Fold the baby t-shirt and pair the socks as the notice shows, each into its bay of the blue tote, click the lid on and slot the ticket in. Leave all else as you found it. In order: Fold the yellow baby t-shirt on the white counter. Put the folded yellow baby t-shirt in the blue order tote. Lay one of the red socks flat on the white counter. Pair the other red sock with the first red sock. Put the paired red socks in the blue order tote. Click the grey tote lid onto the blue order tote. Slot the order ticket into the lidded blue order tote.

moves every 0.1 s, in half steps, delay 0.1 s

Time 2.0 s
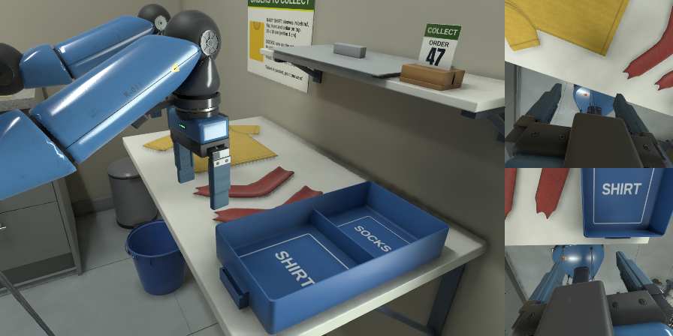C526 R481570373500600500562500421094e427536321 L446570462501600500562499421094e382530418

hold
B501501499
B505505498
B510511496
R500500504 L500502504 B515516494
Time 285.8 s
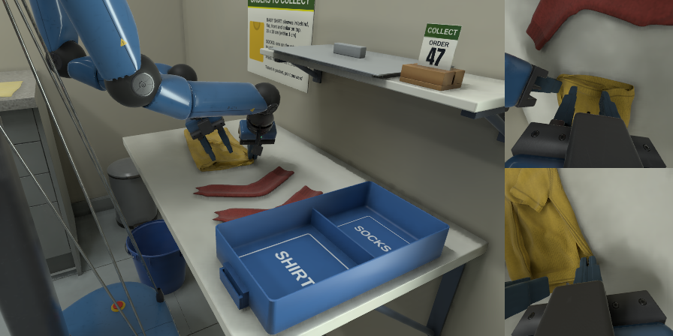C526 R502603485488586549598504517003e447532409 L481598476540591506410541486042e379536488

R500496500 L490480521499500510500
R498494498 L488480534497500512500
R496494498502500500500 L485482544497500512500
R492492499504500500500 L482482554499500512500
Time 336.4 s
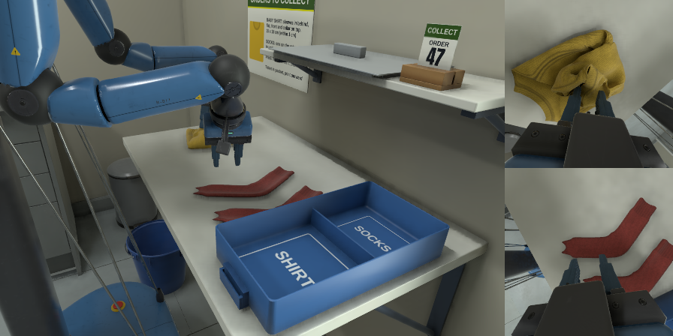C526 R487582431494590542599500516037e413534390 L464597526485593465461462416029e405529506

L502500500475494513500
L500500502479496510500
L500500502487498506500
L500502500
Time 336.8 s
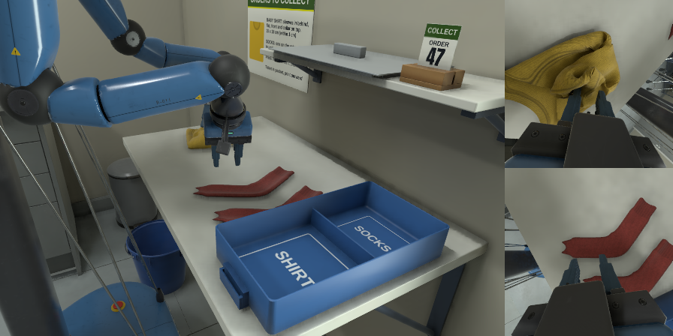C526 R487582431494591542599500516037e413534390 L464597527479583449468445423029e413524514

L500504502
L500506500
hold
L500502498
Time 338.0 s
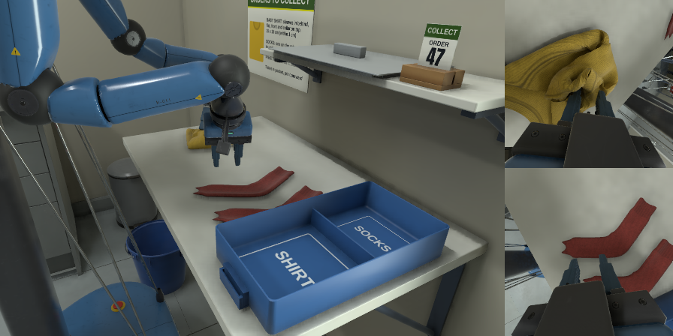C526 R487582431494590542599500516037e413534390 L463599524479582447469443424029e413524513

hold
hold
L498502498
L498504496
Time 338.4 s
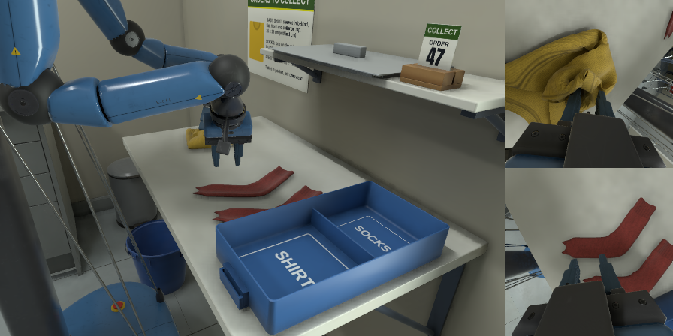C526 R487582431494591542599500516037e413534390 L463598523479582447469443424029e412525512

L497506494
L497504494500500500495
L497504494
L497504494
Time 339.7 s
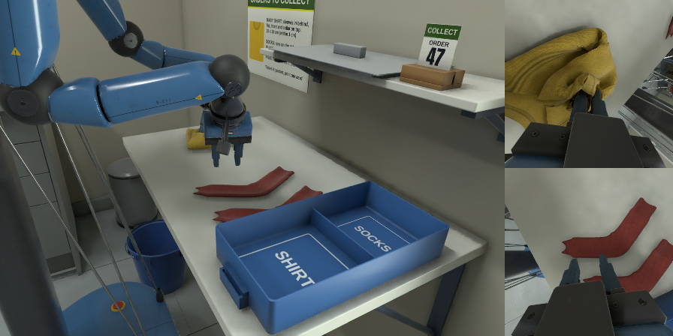C526 R487582431494591542599500516037e413534390 L462600522479582447469443424012e412525512

hold
L500500500500500500496
hold
hold
L500498500500500500495
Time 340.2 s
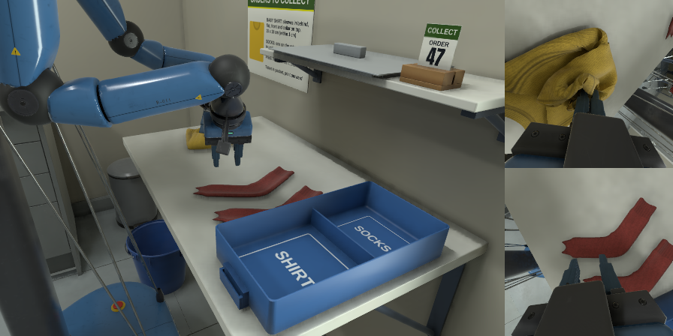C526 R487582431494591542599500516037e413534390 L462600522479582447469443424006e412525512

hold
hold
hold
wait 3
L498496502500496500500
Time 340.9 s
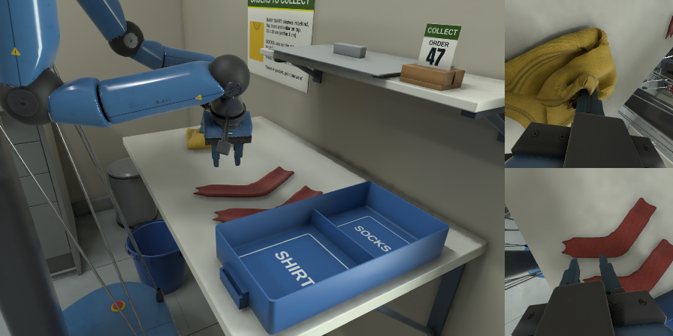C526 R487582431494590542599500516037e413534390 L462600522479582447469443424004e412525512

L496490504498494500500
L495488507498492500500
L495488507498492500500
L495486507498490502500
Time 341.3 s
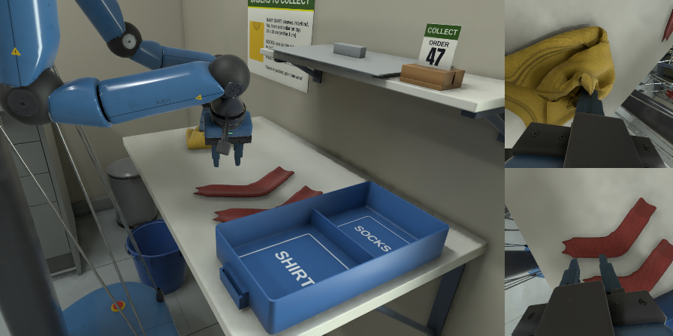C526 R487582431494590542599500516037e413534390 L462598523481582445473442423004e410526512

L495486511498490502500
L493488511496490500500
L493488511496488500500
L493490511498486502500
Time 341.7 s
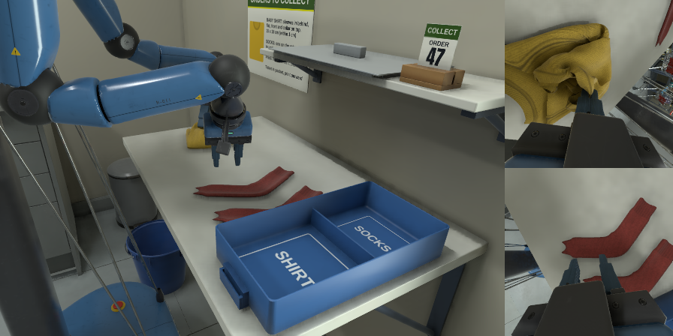C526 R487582431494590542599500516037e413534390 L460595525485580442479440423004e408526512

L493494511496488502500
L491496513496486500500
L491498513496486500500
L489502513496484500500
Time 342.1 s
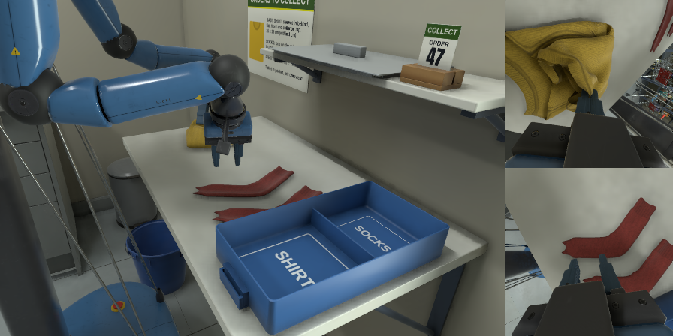C526 R487582431494590542599500516037e413534390 L459594528491579439488438422004e406527513

L490502515496484500500
L488502517496484500500
L490502517496486500500
L490502515496486500500
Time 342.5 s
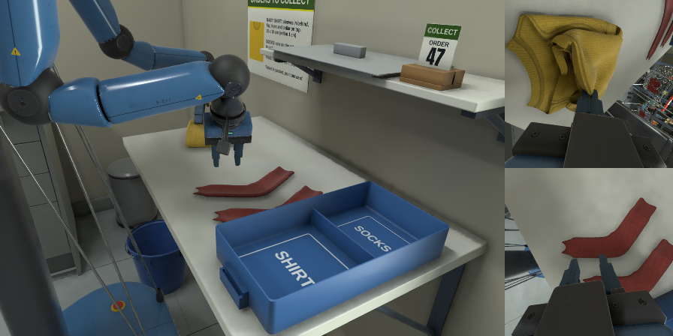C526 R487582431494590542599500516037e413534390 L456595531498576436497435424004e404527515

L491502513496484500500
L491504511496486500500
L493504509496490500500
L495506509496490500500
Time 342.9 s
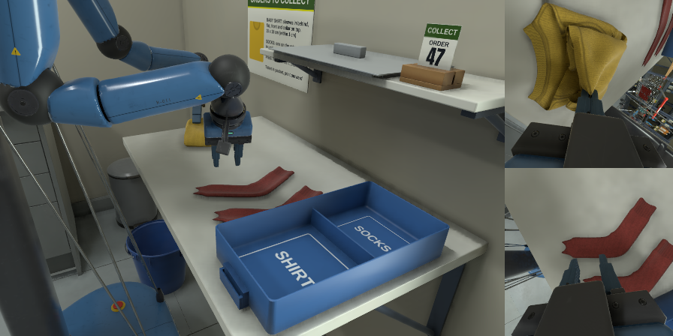C526 R487582431494590542599500516037e413534390 L455595534505574433505433426004e401527516

L495508509496492498500
L497508506496492498500
L497510506496494500500
L496510504498494500500
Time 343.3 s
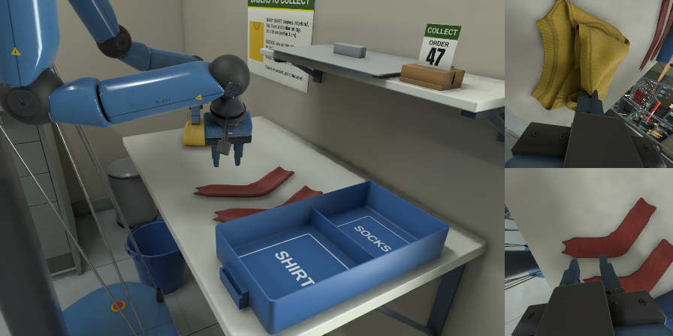C526 R487582431494590542599500516037e413534390 L454597536509572431509431429004e401527518

L498508504498494500500
hold
hold
hold
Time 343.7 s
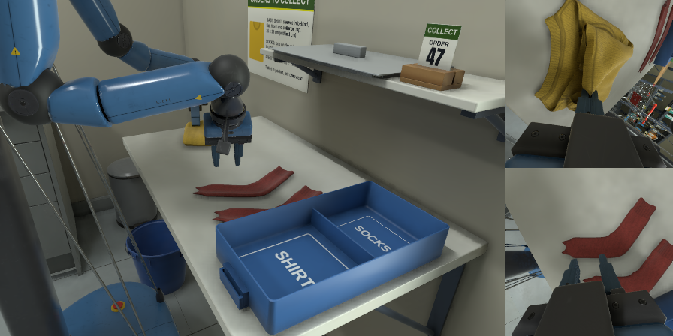C526 R487582431494591542599500516037e413534390 L453599537511571431512430430004e401526519

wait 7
L500504498
L500508498
L500508500
L500506500500500500515
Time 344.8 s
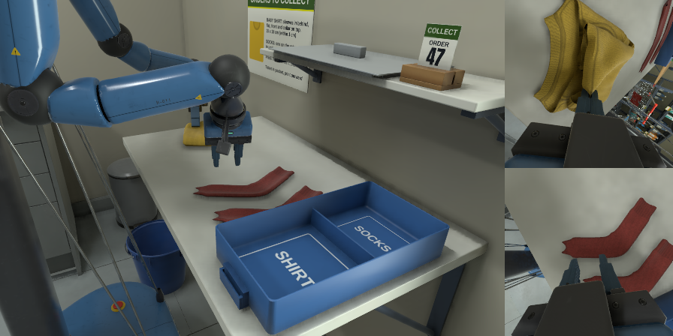C526 R487582431494590542599500516037e413534390 L453599536511571431512430430004e401526520

L500502500500500500504
L500500500500500500507
hold
L500498500
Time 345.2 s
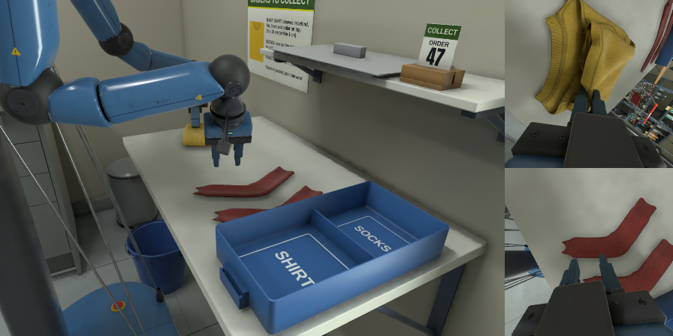C526 R487582431494591542599500516037e413534390 L453600536511571430511430430018e402526520

L500496500500500500497
L498496500500500500511
L498496502
L497496506
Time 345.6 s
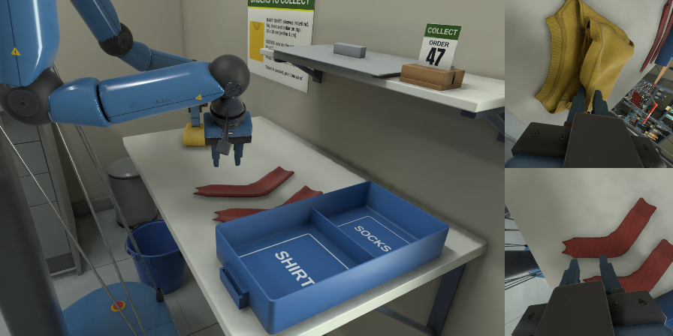C526 R487582431494591542599500516037e413534390 L453600536511571430511430430017e401526520

L497492512
L496490517
L496488519
L496488517500500500503
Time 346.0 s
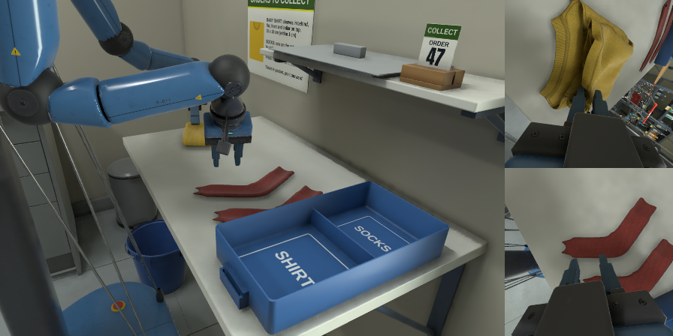C526 R487582431494590542599500516037e413534390 L453598539511571430511430430017e401526521

L498488514
L501486512500500500505
L505486507506500501500
L506486503512500503500
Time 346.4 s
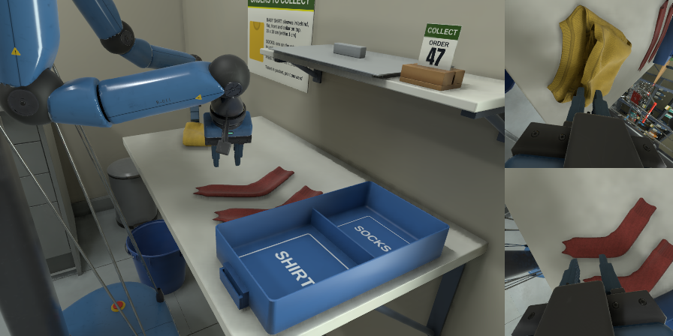C526 R487582431494591542599500516037e413534390 L452596542511571430511430430022e402525523

L506484501514500502500
L508482503514500502505
L510482503514502502500
L513482505514502502500
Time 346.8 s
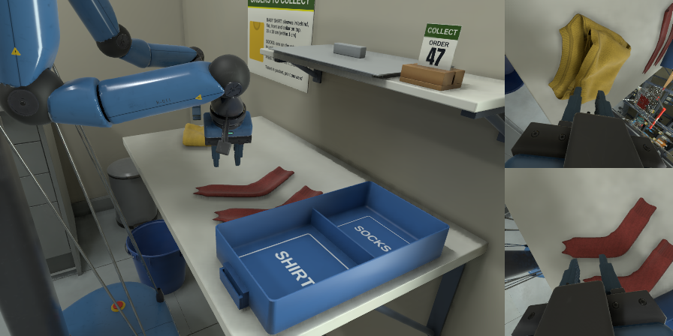C526 R487582431494590542599500516037e413534390 L454592543510578438513437423027e400527518

L513482505514500502500
L514480502514500500504
L516478502514500500500
L518476502514500502503
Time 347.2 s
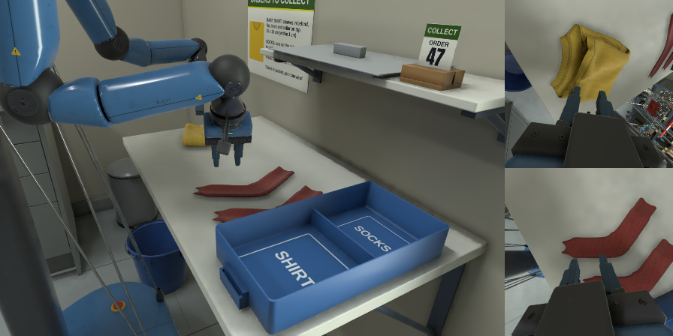C526 R487582431494591542599500516037e413534390 L457588544508585447513447416031e400528515

L518476500514500502500
L520476498514500502500
L522476497514500502500
L522476497512500503500
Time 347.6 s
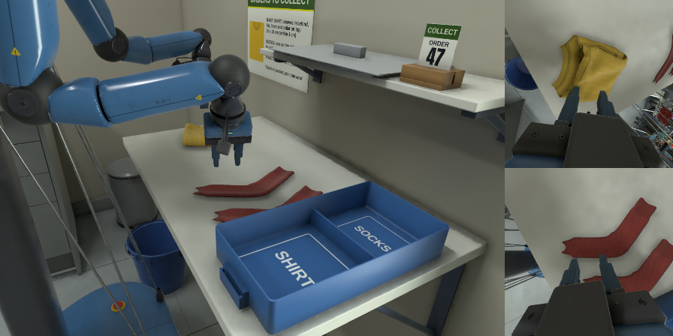C526 R487582431494591542599500516037e413534390 L461583544507590457514457411034e401529512

L512484499508500501500
L504494500502500500503
hold
hold
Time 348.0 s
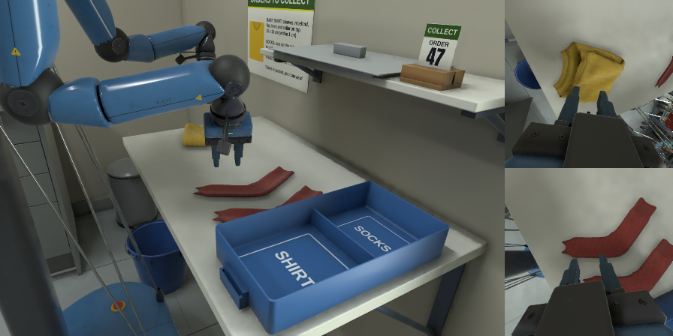C526 R487583431494590542599500516037e413534390 L464580543506593463514462408034e402529511

hold
hold
hold
L498504486504502502500
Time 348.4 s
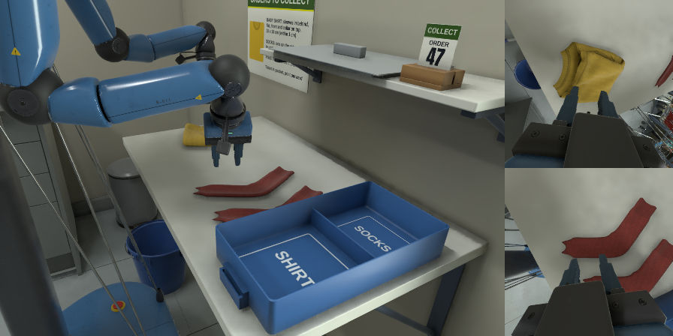C526 R487582431494591542599500516037e413534390 L464580543506593463514462409037e402529511

L499508474510504501505
L498510468514506500500
L498510466514506500504
L498512462516506502500
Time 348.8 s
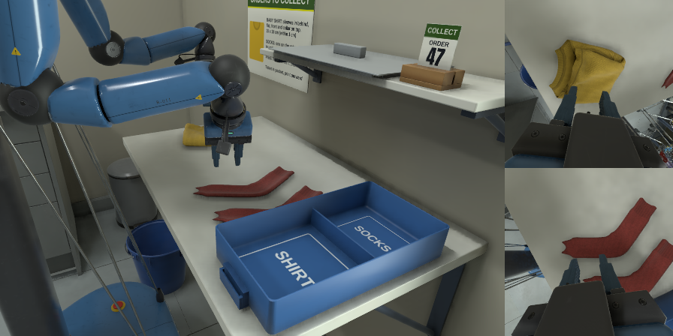C526 R487582431494591542599500516037e413534390 L464581538504595470511470405046e399531507

L498516462516506502505
L498518464518508502500
L498518466518508502505
L499520470518508500500
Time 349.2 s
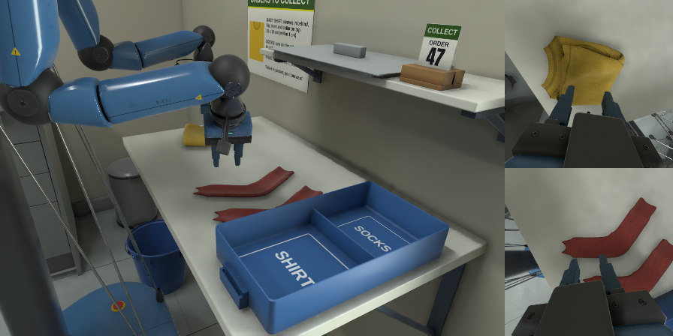C526 R487582431494591542599500516037e413534390 L463585530501599483506483402056e395533500

L497522474520508502504
L498522480520508502500
L500522486516508500500
L501524492510506501500
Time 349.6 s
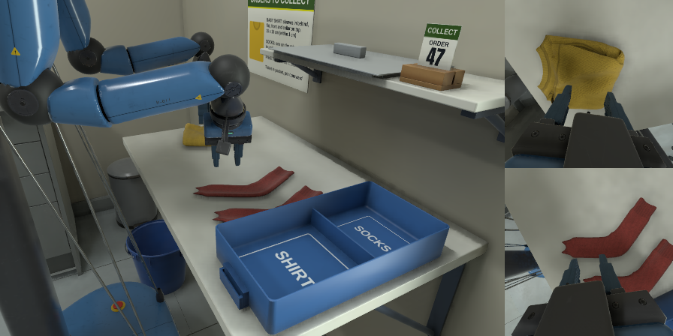C526 R487582431494591542599500516037e413534390 L463590525500600497501497400060e390534495

L500526496
L500526498
L500526498
L500524498
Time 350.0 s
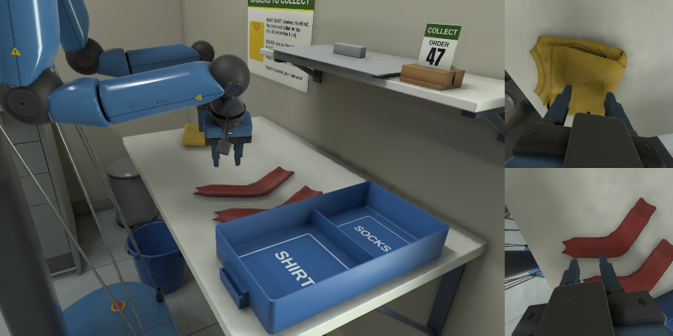C526 R487582431494591542599500516037e413534390 L463596524499600500499500400060e389534494

L500524498
L500522498
L500522498
L500520500
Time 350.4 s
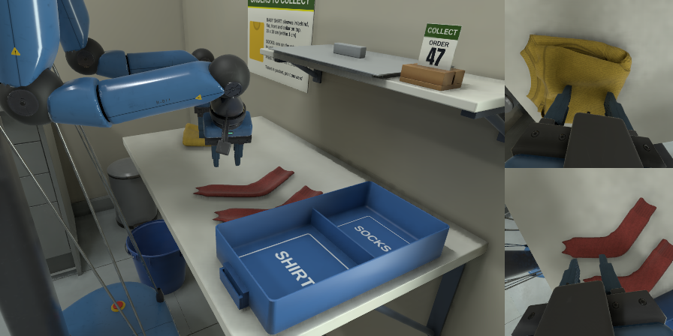C526 R487582431494590542599500516037e413534390 L463601523499600500499500400060e389534494

L500516500
L500510500
hold
hold
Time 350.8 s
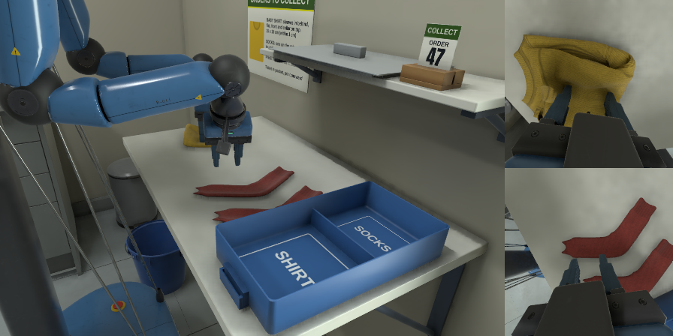C526 R487582431494591542599500516037e413534390 L463604523500600500499500400060e390534494

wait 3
L498502500
L498504500
L500504500
L500504500
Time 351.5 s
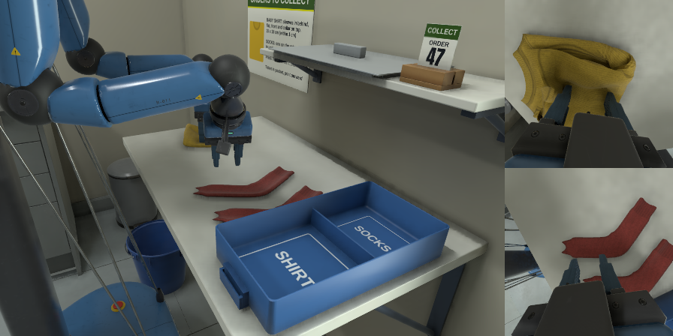C526 R487582431494590542599500516037e413534390 L463604523500600500499500400060e390534494

hold
hold
L500504500
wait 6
L498504500500498500500
L498504502500494500500
L498504504498492500500
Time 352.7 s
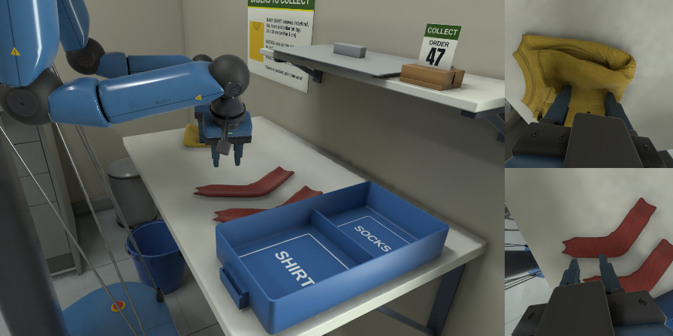C526 R487582431494590542599500516037e413534390 L463605523500600501499501400060e390534494

L497504506498492500500
L497504508500492500500
L495506509500490500500
L495506509500488500500
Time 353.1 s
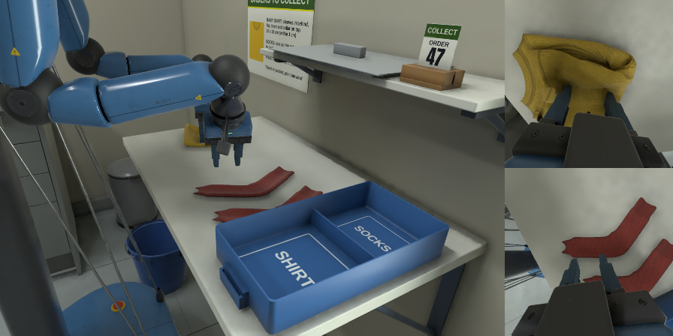C526 R487582431494590542599500516037e413534390 L463605524500600500505500400060e390534494

L495504509498488500500
L495504509498488502500
L495506511500488502500
L495506511500488500500
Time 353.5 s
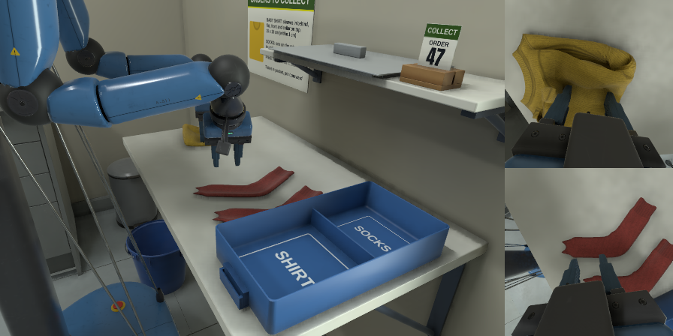C526 R487582431494590542599500516037e413534390 L462605526500600500513500401060e390534494

L495504511498486500500
L495506511498486500500
L495506513500486500500
L493504513500486500500
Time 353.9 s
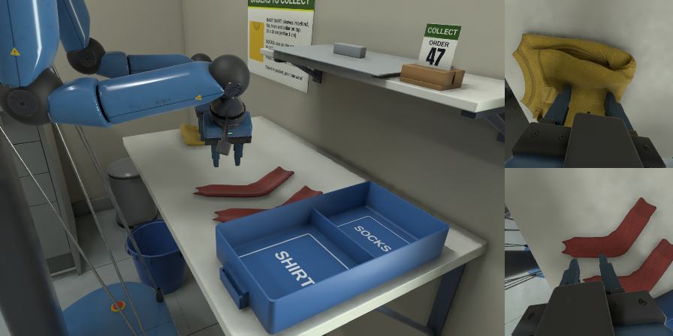C526 R487582431494590542599500516037e413534390 L461605528500600500523500403060e390534495

L493506513498486500500
L493506513498486502500
L493506513500486502500
L493506513500484500500
